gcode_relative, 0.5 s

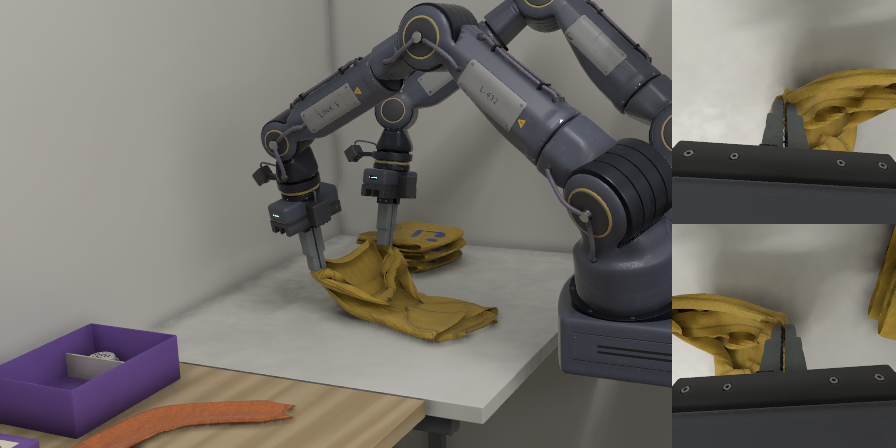R 557 -107 874, 5 21 -98, -9 -97 -21, 2. L 597 66 875, -5 -20 -98, -35 -91 21, 2. Base. Camera -308 1589 1362, 48 -85 -23, -87 -48 -5

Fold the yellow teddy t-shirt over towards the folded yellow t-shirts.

T1 G91 G1 X9.6 Y2.6 Z-7.4 A1.8 B2.4 C-10.8 S0.0
T2 G91 G1 X7.3 Y-6.1 Z-6.7 A-0.8 B2.8 C11.3 S0.0
